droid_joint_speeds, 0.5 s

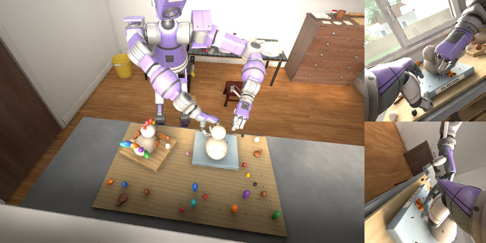R joints 131 -8 -137 56 -162 -12 -114, 652 184 44, 51 17 -84, -4 98 17, 0, tips 17 40 105, 20 51 107, 7 44 69, -10 41 61. L joints 91 67 -69 92 92 -21 -4, 627 279 65, 31 -32 -90, -87 29 -40, 26, tips 17 -18 106, 16 -75 108, 6 -43 74, -10 -40 66. Torso joints 343. Base. Camera 1204 -1 728, -69 5 -72, 7 100 0

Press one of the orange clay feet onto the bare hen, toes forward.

[-0.06, -0.02, 0.00, -0.08, -0.01, -0.02, -0.02, 1.00, 0.004, 0.025, -0.016, 0.005, -0.023, -0.016, 0.000, 0.001, -0.010, 0.000, 0.002, -0.008, 0.00, -0.01, 0.00, -0.01, 0.01, 0.00, -0.01, 0.73, 0.000, 0.000, 0.000, 0.000, 0.000, 0.000, 0.000, 0.000, 0.000, 0.000, 0.000, 0.000, -0.001, 0.000, 0.000, 0.000]
